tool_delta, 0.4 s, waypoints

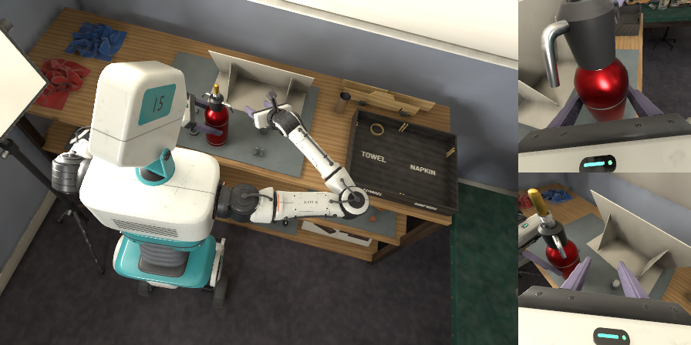R 96 1029 794, -31 63 71, 92 0 40, 64. L -46 1145 799, 82 56 8, 9 0 -100, 93. Base. Camera 1271, 9 89 45, 99 -10 0

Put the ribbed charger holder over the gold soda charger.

R383560600484503513500 L499500500500500500490 B500500500
